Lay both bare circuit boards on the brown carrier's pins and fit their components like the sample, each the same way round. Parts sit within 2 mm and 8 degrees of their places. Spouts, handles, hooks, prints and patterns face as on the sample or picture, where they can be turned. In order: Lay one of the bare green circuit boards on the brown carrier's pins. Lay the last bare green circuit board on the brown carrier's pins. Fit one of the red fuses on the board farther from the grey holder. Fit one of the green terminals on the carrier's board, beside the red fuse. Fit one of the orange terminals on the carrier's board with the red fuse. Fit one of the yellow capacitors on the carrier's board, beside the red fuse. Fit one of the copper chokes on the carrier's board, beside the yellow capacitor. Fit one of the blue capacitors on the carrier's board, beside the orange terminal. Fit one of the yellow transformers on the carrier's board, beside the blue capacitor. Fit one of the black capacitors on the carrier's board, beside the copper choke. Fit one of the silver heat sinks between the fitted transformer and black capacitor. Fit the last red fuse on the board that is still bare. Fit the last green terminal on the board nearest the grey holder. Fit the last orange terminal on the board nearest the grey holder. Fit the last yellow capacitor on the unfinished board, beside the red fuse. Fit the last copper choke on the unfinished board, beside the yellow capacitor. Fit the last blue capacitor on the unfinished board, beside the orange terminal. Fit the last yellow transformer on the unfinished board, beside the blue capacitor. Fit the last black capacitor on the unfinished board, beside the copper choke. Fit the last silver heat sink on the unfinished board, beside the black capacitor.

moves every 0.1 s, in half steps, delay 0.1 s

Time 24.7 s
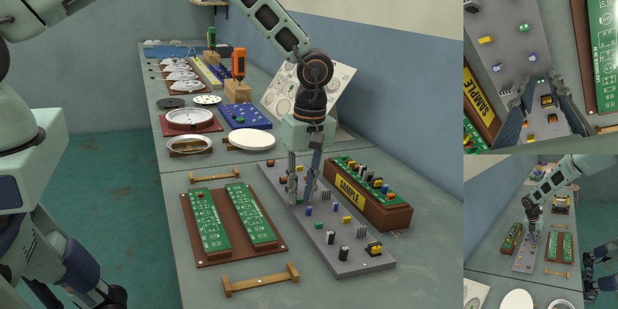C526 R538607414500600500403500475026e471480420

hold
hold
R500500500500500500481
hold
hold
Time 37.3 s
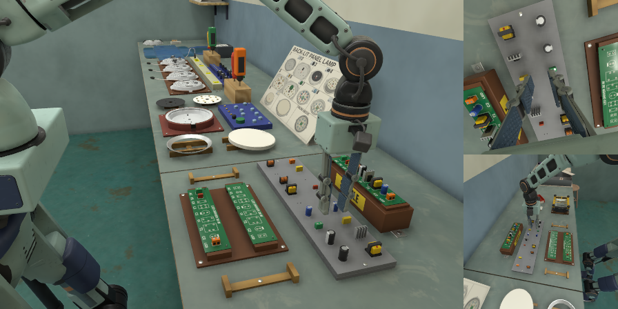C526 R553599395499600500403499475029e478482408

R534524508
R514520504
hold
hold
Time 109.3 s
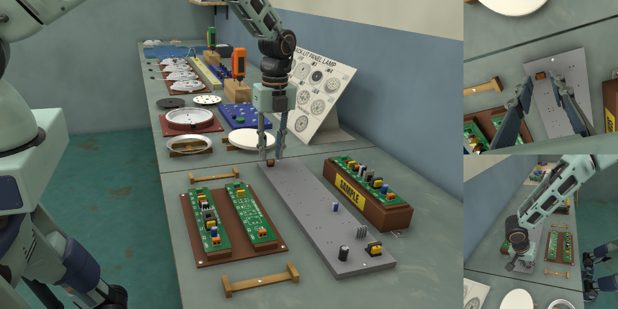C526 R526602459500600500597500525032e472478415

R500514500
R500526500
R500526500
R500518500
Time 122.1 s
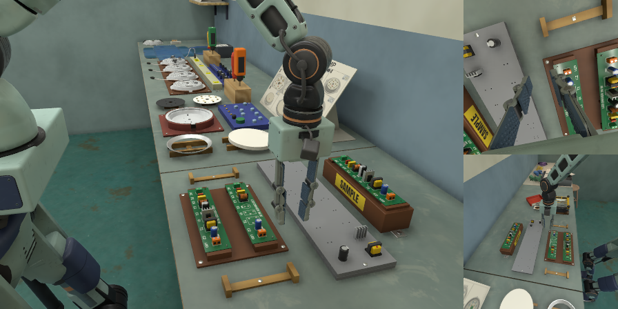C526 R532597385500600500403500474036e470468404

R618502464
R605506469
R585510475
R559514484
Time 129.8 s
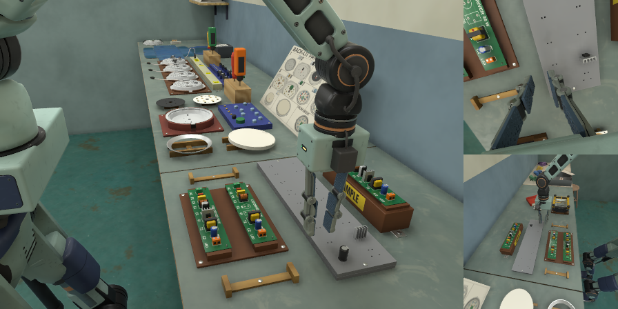C526 R542597376500600501597500525027e474469370

R545512471
R524516484
R509512493
hold
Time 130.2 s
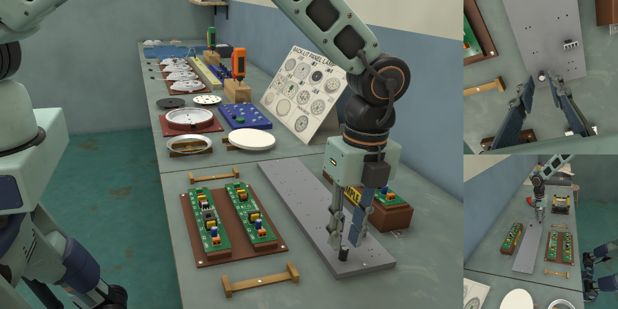C526 R550600370500600501597500525027e479477366

R500502500
hold
hold
R500514500
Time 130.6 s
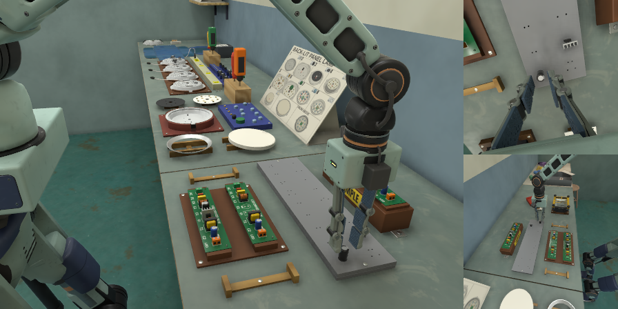C526 R550601370500600500597499525027e479478366

R500530500
R500532500
R500522500
hold
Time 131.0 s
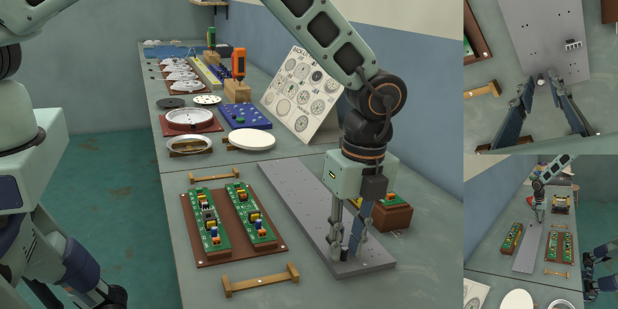C526 R551606370500600500597499525027e481481366

hold
R500500500
R500500500500500500481
hold
hold
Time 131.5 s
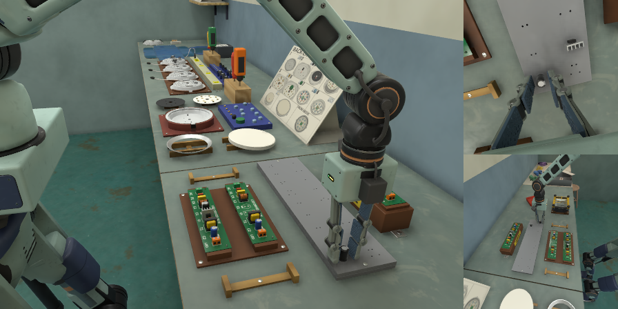C526 R550607370500600500597499525027e481481366

hold
hold
hold
R500500500500500500494
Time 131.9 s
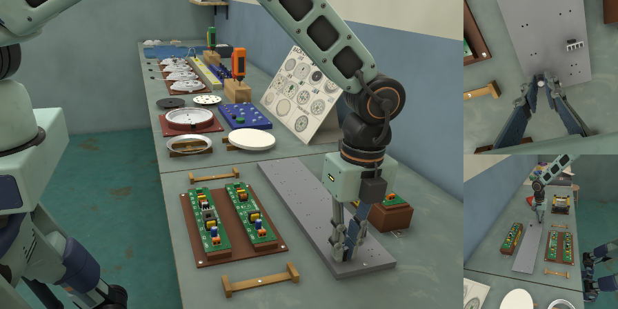C526 R550607370500600500597499525014e481481366

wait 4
R500486500
R497472501
R490462509500504500500
R482462516500510500500
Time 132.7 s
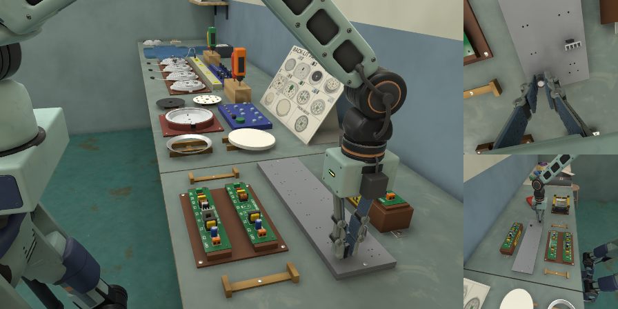C526 R550604370501600500597499525014e480479366

R474466526500528500500
R468476530499548502500
R466482533499570502500
R463488534502588501500
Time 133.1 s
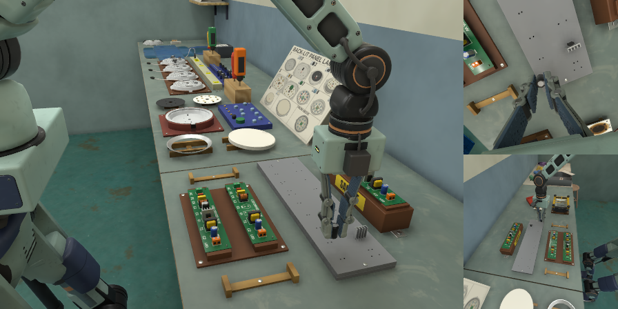C526 R545597375501600500600499504014e476471371

R463492536502596501500
R463494536499600502500
R463496536499600502500
R460498537500602500500
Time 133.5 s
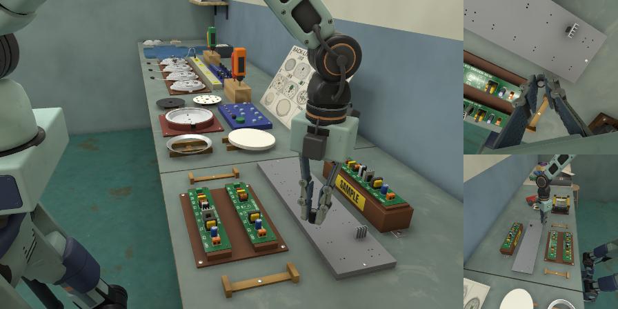C526 R537594383500600500579500439014e471465381

R461498535500600500500
R463500536499600502500
R463500536501600503500e478490560
R463500536500600500500e475490559
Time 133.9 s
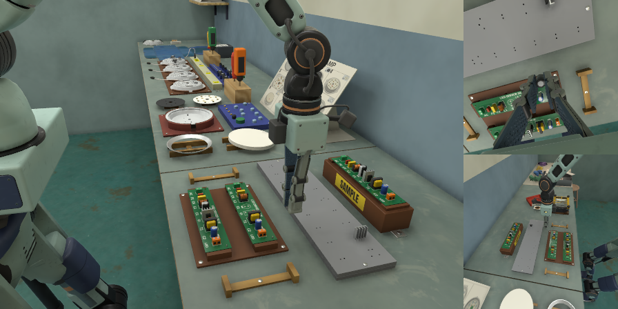C526 R528594391500600500515500401014e467461393

R463500536500600500500e474492554
R463502536499600502500
R463504536499600502500
R461506535500598500500
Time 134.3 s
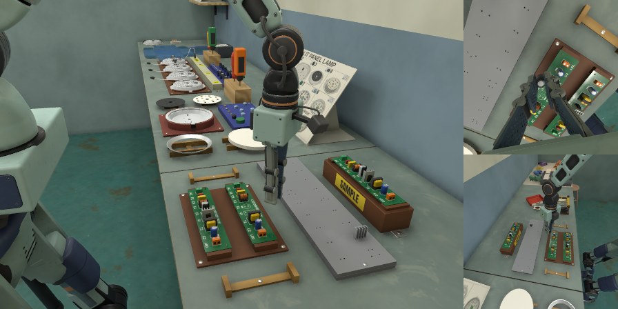C526 R520594399500600500443500418014e461459405

R462510534500580500500
R463514534500562500500
R470524530500540500500
R475530522500520500500
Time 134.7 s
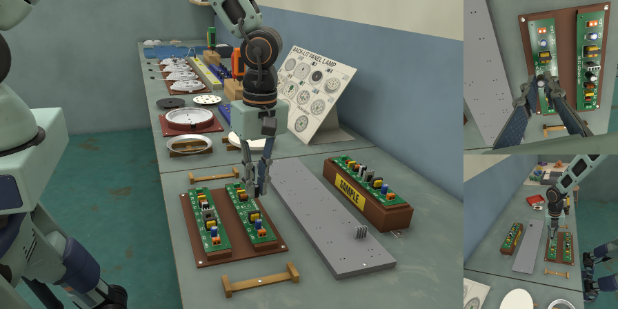C526 R512596406500600500406500466014e456459415

R486530513
R496524505500502500500
R500512500
hold
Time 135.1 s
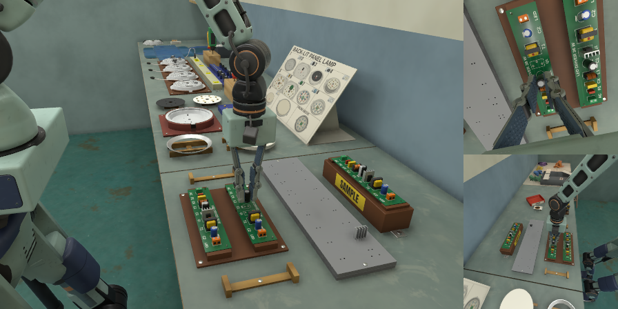C526 R508602409500600500403500475014e456461418

hold
R500500500
hold
R500504500
R500506500
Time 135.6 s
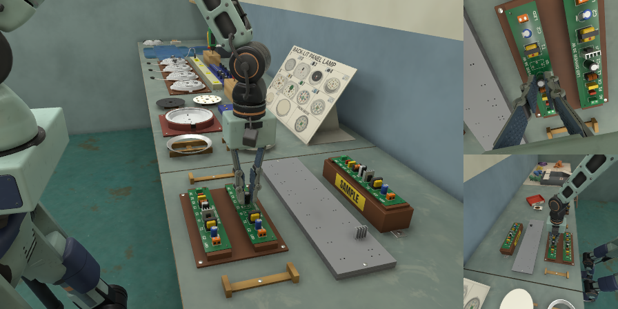C526 R508603409500600500403500475014e457462418

R500512500
R500514500
R500510500
hold
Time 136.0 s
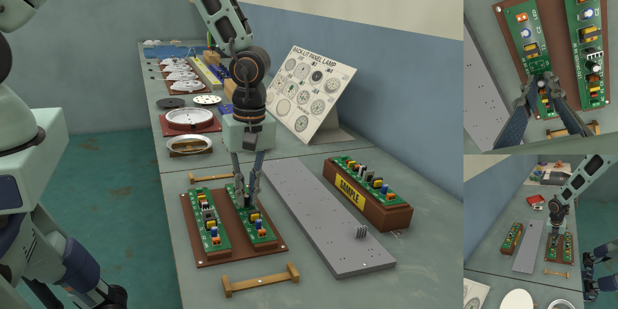C526 R508605409500600500403500475014e458463418

hold
R500502500500500500510
hold
hold
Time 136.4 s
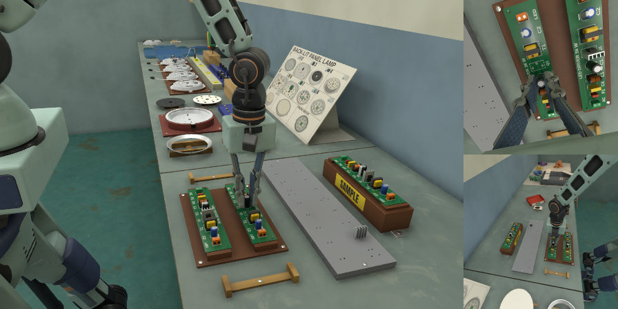C526 R508605409501600500403501475016e458463418

hold
R500492500
R500482500
R505472498500500500512
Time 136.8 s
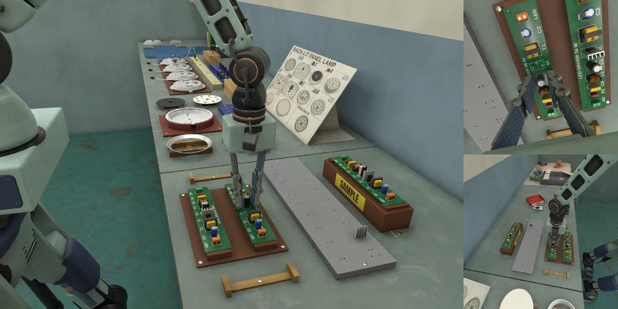C526 R508604409500600500403500475024e458463418

R514466493
R538470483
R567482470
R591492461
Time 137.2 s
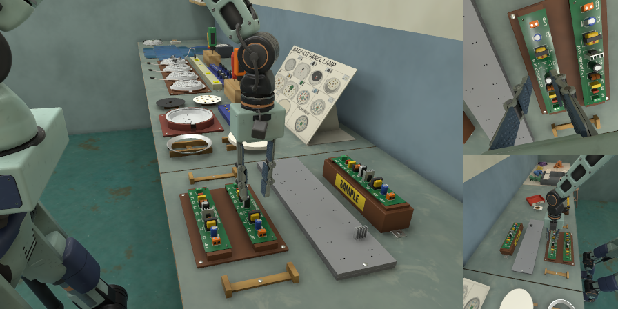C526 R514598407501600500403501475036e456461417

R602498455
R608498451
R611500450
R610500452
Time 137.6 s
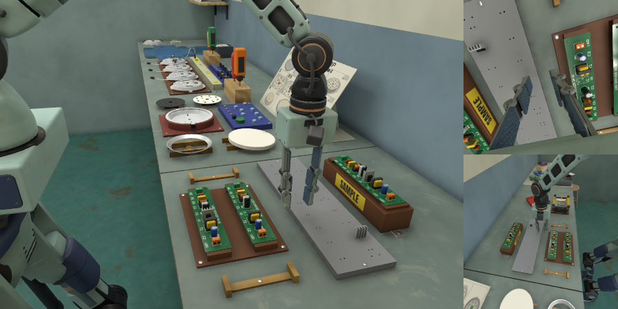C526 R536597397500600500403500474036e468470412

R605502454
R591504461
R574508469
R553510479
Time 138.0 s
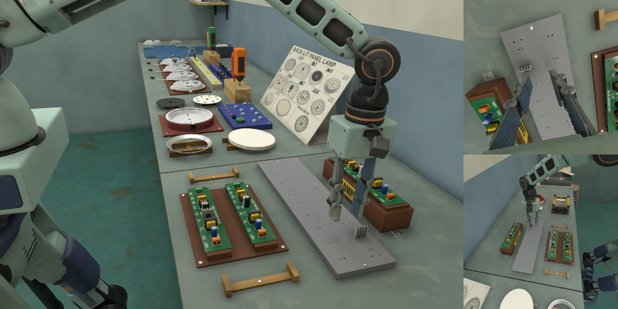C526 R557598388499600500403499474036e480485404

R526514490
R511512496
hold
hold
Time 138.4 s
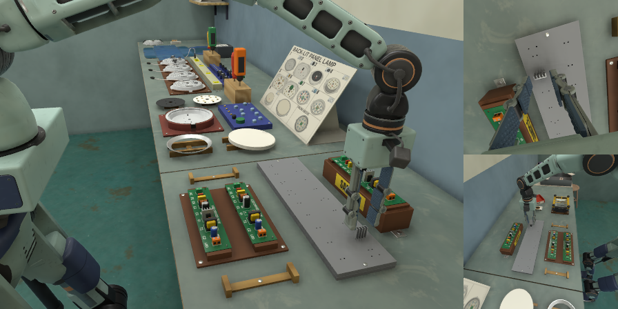C526 R563600386500600500403500474036e485492400

hold
R502516501
R502530501
R500532500
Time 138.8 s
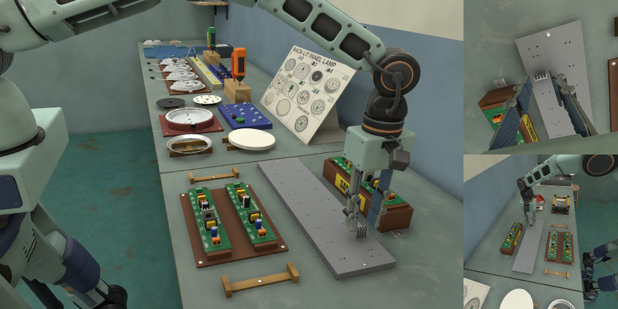C526 R563603386500600500403500474036e485493400

R500520500
R500510500
R500504500
hold
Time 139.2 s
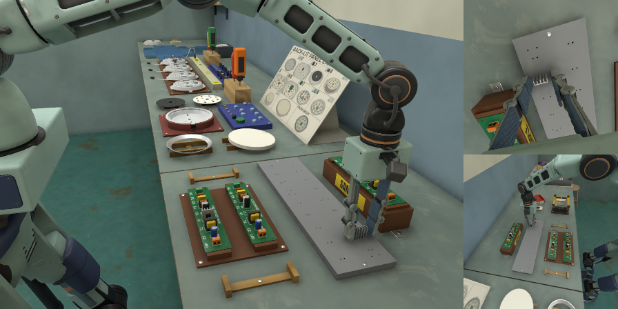C526 R563607386500600500403500474036e486496400

R500500500500500500479
hold
hold
hold
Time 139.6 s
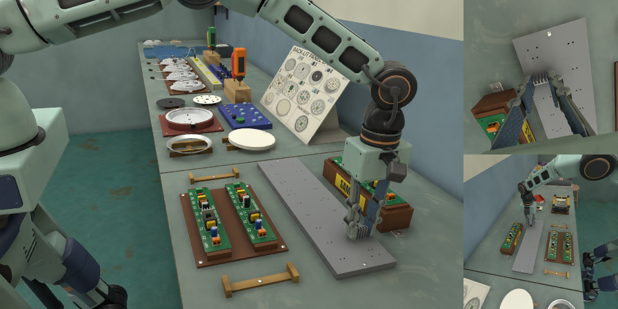C526 R563607386500600500403500474023e486496400

hold
hold
R500500500500500500492
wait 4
R500486500
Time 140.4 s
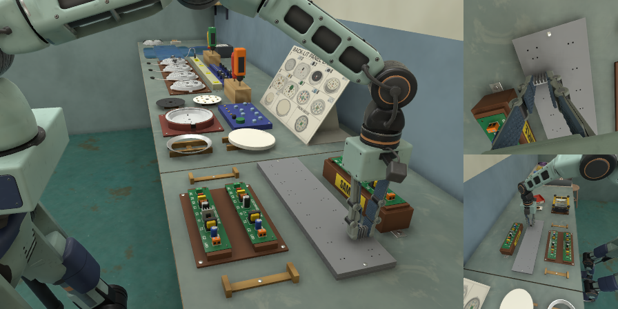C526 R563607386500600500403500474022e486496400

R497472501
R488462503500496500500
R477462508499490502500
R466466514499472502500e478456517
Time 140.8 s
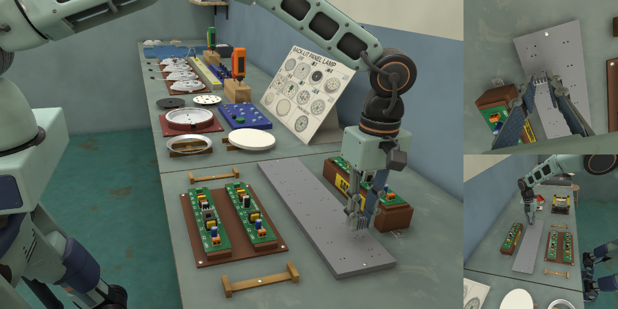C526 R561600386501600500404501472022e484492400

R459474515500450500500e472450514
R454482515500426500500
R452488516499408502500
R452492516499400502500
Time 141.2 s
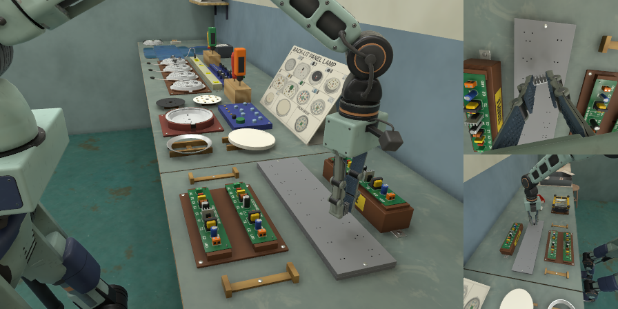C526 R552595390501600500425501434022e478480402

R452494516501396503500
R450496515499396502500
R452498516500396500500
R451498518500394500500
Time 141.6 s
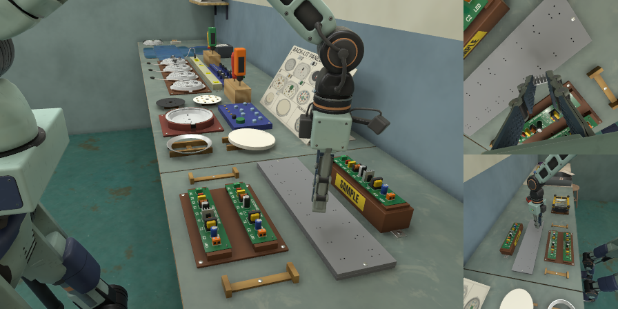C526 R541594393501600500492500400022e473470398

R449500517499396502500
R451500518499396502500
R452500516501396503500
R452500516502398501500
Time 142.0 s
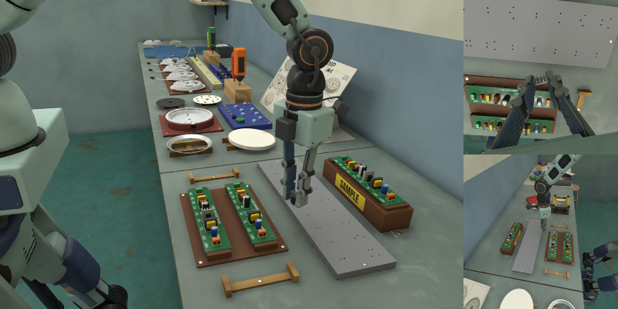C526 R530594397501600500566499425022e468463393

R452502516500398500500
R452502516500400500500
R452504516499408502500
R452508516499426502500
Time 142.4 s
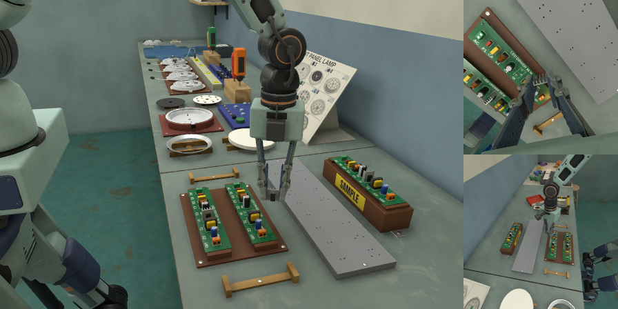C526 R520594400501600500600499491022e464457387

R454512517502448501500
R464522513502472501500
R475532507499490502500
R485534504499498502500
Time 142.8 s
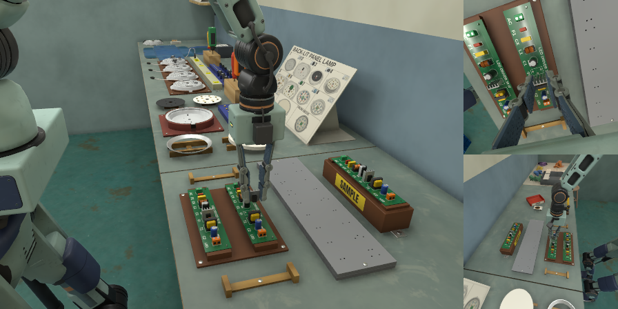C526 R511598403501600501597499524022e462456384

R495526502500500500500
R500512500
hold
hold
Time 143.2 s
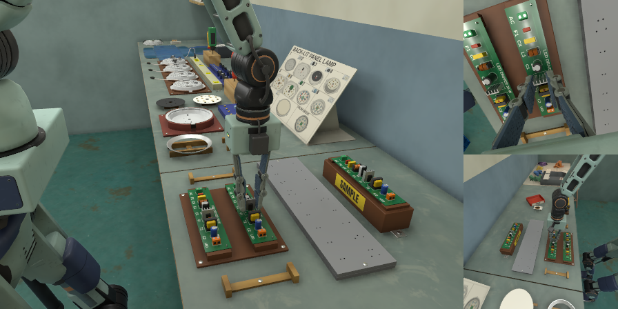C526 R510603403500600500597500525022e465458386

hold
R500502500
R500506500
R500512500
R500516500
hold
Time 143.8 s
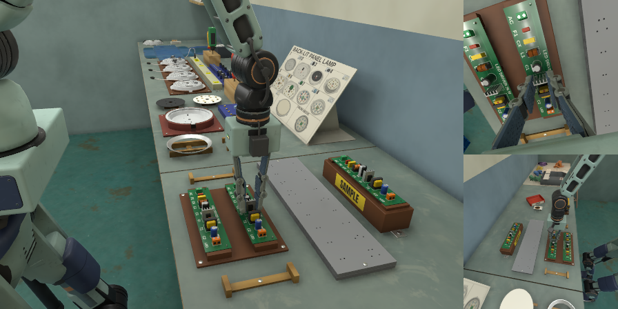C526 R510604403500600500597500525022e466459386

R500504500
hold
hold
R500502500500500500510
R500502500500500500509
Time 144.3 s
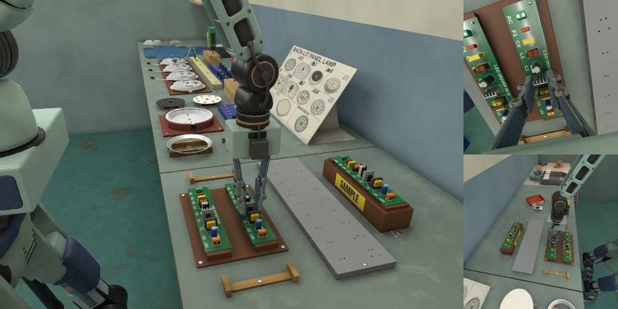C526 R510605404500600500597500525022e466460386

hold
hold
R500494500
R500482500e489486506
